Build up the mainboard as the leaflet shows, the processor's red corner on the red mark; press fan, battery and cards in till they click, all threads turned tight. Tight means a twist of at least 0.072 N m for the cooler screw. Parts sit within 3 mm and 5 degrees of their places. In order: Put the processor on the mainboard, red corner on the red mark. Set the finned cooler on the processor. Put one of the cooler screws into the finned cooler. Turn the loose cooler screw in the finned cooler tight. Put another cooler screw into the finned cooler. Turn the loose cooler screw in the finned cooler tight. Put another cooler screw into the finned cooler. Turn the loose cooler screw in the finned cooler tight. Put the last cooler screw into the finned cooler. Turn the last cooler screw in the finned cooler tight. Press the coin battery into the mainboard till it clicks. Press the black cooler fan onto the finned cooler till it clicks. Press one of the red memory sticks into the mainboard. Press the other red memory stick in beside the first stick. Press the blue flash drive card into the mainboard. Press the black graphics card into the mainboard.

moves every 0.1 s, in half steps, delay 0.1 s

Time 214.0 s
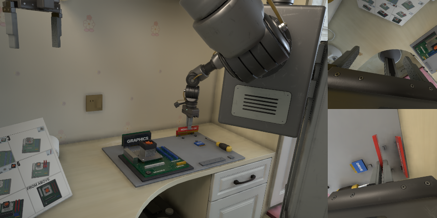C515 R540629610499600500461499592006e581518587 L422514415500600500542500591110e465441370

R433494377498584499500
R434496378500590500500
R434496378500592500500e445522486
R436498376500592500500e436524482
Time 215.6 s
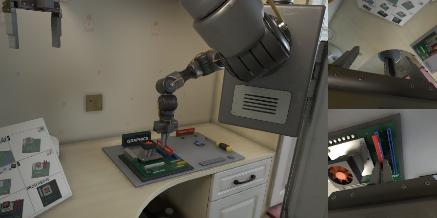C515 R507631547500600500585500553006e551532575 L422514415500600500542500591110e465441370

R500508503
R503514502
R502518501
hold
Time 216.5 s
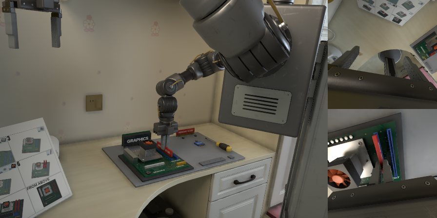C515 R507634547500600500585500553006e551533575 L422514415500600500542500591110e465441370

R500522500
R500526503
R500530503
R500528503
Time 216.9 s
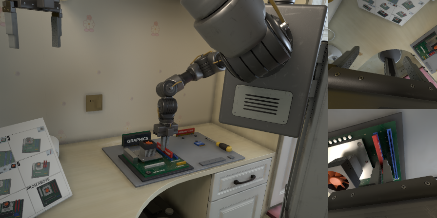C515 R507635547500600500585500553006e551534574 L422514415500600500542500591110e465441370

R500530503
R500528503
R500522503
R500514503
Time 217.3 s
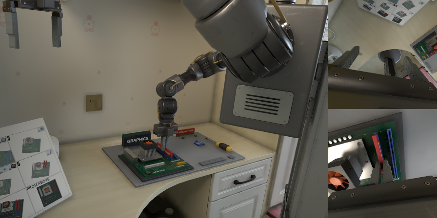C515 R507635547500600500585500553006e551534574 L422514415500600500542500591110e465441370

R500504503
R500498503
R499496502
hold
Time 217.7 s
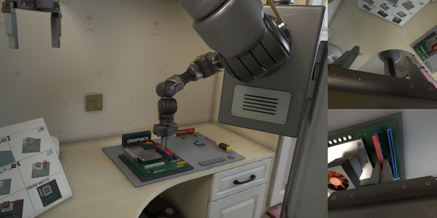C515 R507635547500600500585500553006e551534575 L421514415500600500542500591110e465441370

hold
hold
hold
R500500500
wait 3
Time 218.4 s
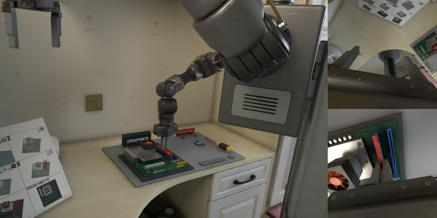C515 R507635547500600500585500553006e551534574 L422514415500600500542500591110e465441370

R500500500500500500513
hold
hold
hold
R500498500
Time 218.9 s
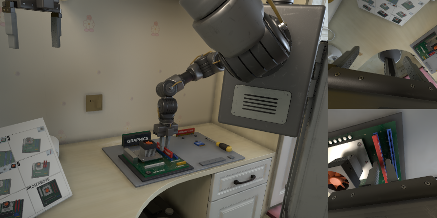C515 R507635548500600500585500553019e551534574 L421514415500600500542500591110e465441370

R500482500
R500458503
R508444519500508500500
R517442540500516500507
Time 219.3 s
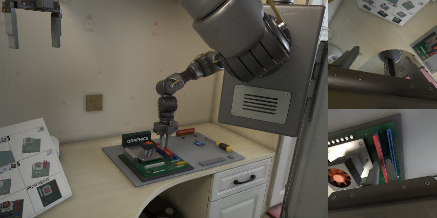C515 R507630548500600500585500552019e553530576 L421514415500600500542500591110e465441370

R530460573500532500500
R541480601500548500500
R548502619500562500500
R550510620500568500500
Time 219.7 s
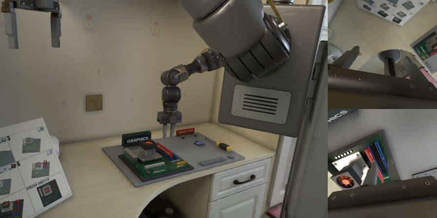C515 R512623560500600500594500535026e561526581 L421514415500600500542500591110e465441370

R550514620500574500500
R548512619500576500500
R550512620500578500500e538496509
R550512620500580500500
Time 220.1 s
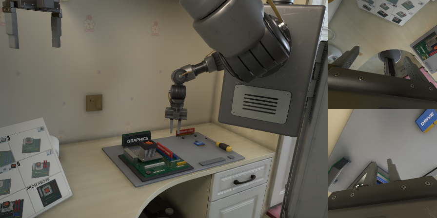C515 R522626587500600500598500480026e575526585 L421514415500600500542500591110e465441370

R548514619502576501500
R548514619502574501500
R548512616503566500500
R544510608501558498500
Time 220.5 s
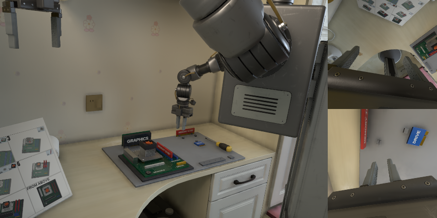C515 R531628608500600500579500439026e578527585 L422514415500600500542500591110e465441370

R537510591501544498500
R527510570500530500500
R514506541502514501500
hold
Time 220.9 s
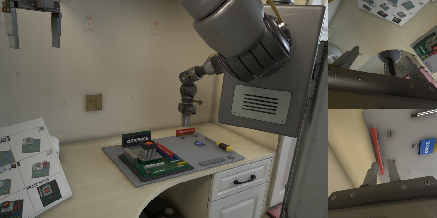C515 R538630626500600499555499417026e569531582 L422514415500600500542500591110e465441370

R502498504
R502498501501500498500
hold
hold
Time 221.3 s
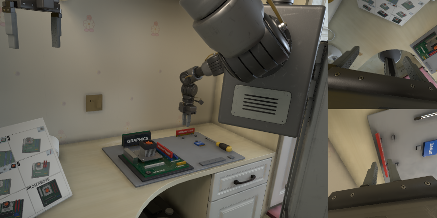C515 R539630628500600500553500415026e567532581 L422514415500600500542500591110e465441370

R500524497
R501546496500502500500
R502552494e455548466
R498538499e461540468
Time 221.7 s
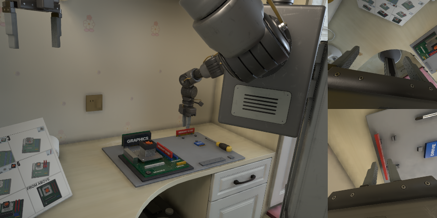C515 R539634628500600500553500415026e563536579 L422514415500600500542500591110e465441370

R497520500e477524480
Re487512490
hold
R503500500500500500474
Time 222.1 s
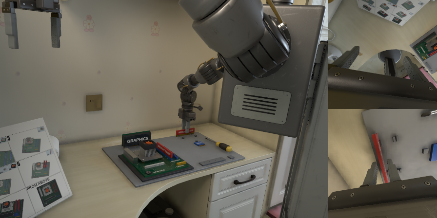C515 R539639628500600500553500415026e558541574 L421514415500600500542500591110e465441370

hold
hold
hold
hold
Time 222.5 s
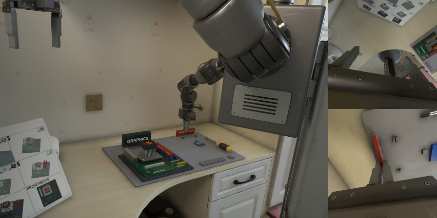C515 R539640628500600500552500415006e558541575 L421514415500600500542500591110e465441370

hold
R500482500e524474521
R498464496500498500500e553450540
R491448476500490500500e586436552
R483446450500478500500
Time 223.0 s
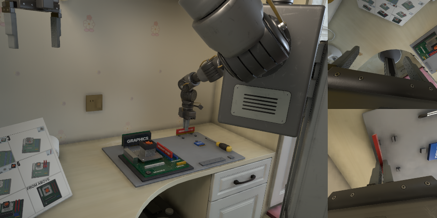C515 R539637628500600500553500415006e562537578 L421514415500600500542500591110e465441370

R471456418499458502500
R462472391499442502500
R456488372497426500500
R454494368498418499500
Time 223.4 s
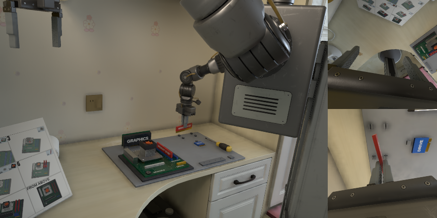C515 R533628611500600501576501435006e579527585 L422514415500600500542500591110e466442370

R456498366498412499500
R457498367498410499500
R456496366497408500500
R456496369497412500500e450504490
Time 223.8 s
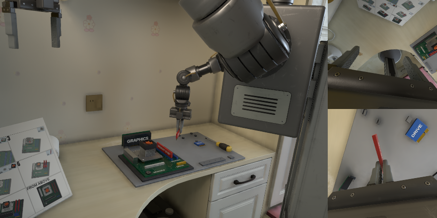C515 R526627588500600501598500482006e577527585 L421514415500600500542500591110e465442370

R454498368497418500500e436506485
R456500372500428500500
R464508392500444500500
R473516417500462500500
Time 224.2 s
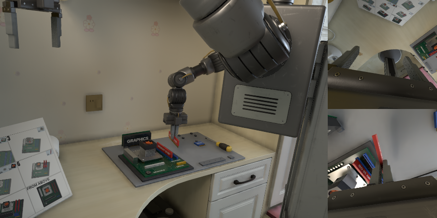C515 R517627563500600500593500537006e566528582 L421514415500600500542500591110e465441370

R487520455498482499500
R494518481
R500512497
R502506501
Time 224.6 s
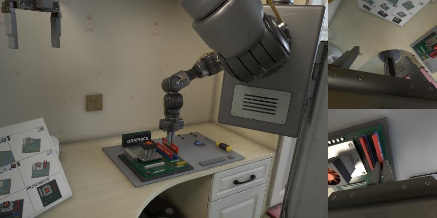C515 R513630551501600500585500553006e559532579 L421514415500600500542500591110e465441370

hold
hold
hold
R500500500
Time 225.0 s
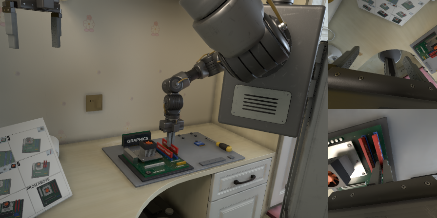C515 R514631551500600500585500552006e559532579 L421514415500600500542500591110e465441370

hold
R500502500
R500504500502498501500
R500510500
R500516500
R500516500
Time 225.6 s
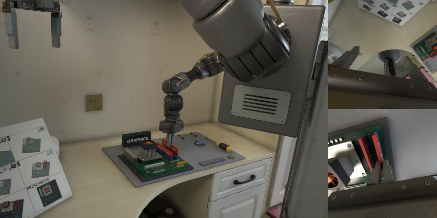C515 R514632551500600500585500553006e559533578 L421514415500600500542500591110e465441370

R502510501
hold
hold
hold
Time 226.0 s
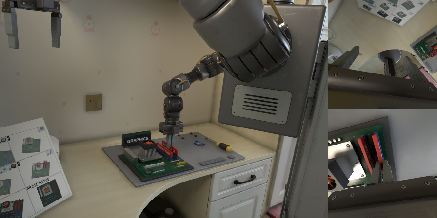C515 R513634551500600501585500553006e559534578 L422514415500600500542500591110e465441370

R502512501
R502518501
R502522501
R502524501
R502526501
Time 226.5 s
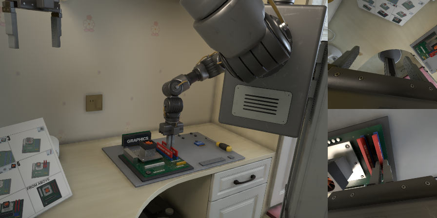C515 R513635551500600501585500553006e559535578 L422514415500600500542500591110e465441370

R502530501
hold
hold
R502522501
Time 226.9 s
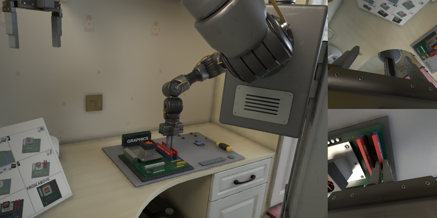C515 R513635551500600500585500553006e559535577 L422514414500600500542500591110e465441370

R502514501
R502506501
R502500501
R502498501
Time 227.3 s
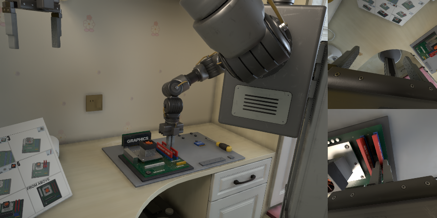C515 R513635551500600500585500553006e559535578 L422514415500600500542500591110e465442370

hold
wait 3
R502498501500500500513
hold
hold
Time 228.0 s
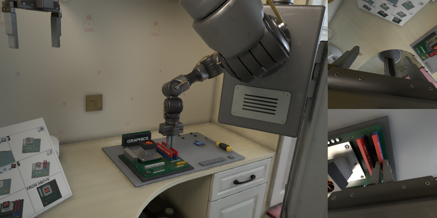C515 R513635551500600500585500553006e559535578 L421514415500600500542500591110e466441370

R500498500
hold
hold
R500488500
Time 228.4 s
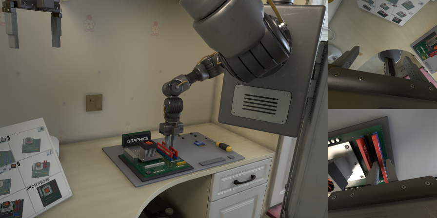C515 R513635551500600500585500553019e559535578 L421514415500600500542500591110e465441370

R500468500
R508448509
R522440527
R546456555500500500540
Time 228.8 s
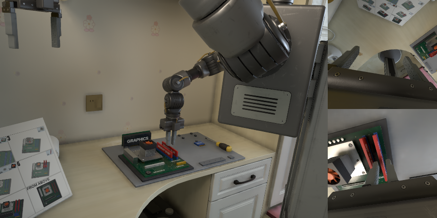C515 R514628552500600500585500553019e560532579 L421514415500600500542500591110e465441370

R567488581498500499540e578470529
R581518596498500499540e589480525
R586532602500500500540e591486519
R585536599500500500531
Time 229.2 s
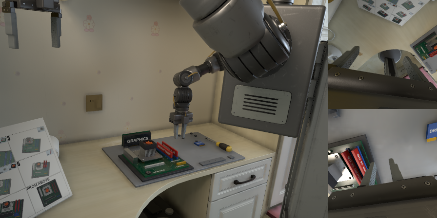C515 R529627571500600500585500553048e579525586 L422514415500600500542500591110e465441370

R583536600
R581536599
R582536597
R573532585
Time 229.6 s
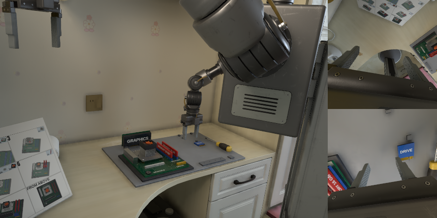C515 R543633588500600500585500553064e589525587 L421514415500600500542500591110e465441370

R557524568
R535514544
R516506519
hold
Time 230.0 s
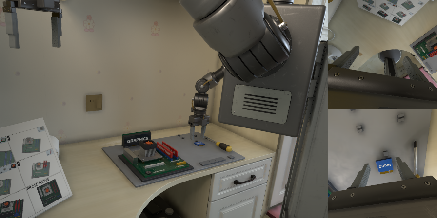C515 R553638600500600500585500553064e595525586 L422514416500600500542500591110e465441370

hold
hold
hold
R501518498
R504536495
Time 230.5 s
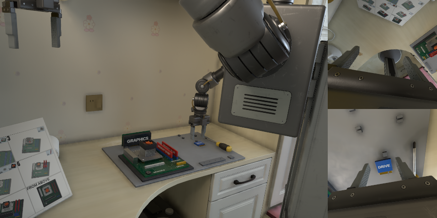C515 R553638600500600500585500553064e595526586 L422514415500600500542500591110e465441370

R504540495
R500530497
R500514500
hold
